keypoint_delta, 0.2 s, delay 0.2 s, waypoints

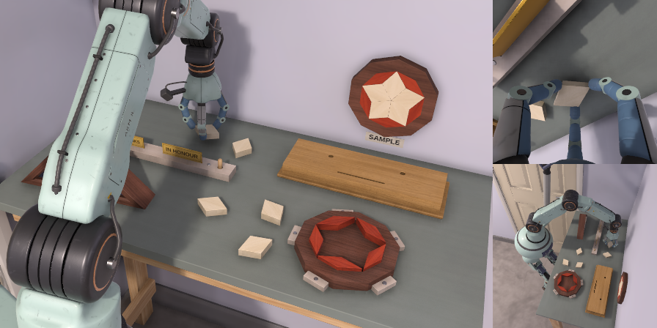R -96 705 1104, -1 100 1, 0 -1 100, 48, tips 0 -31 146, 29 16 147, -28 16 146. Base. Camera 1621, 1 59 80, 100 -1 0

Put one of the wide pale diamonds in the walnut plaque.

R523453436514504561518484529t500505498i493496498m507496498 B500500500
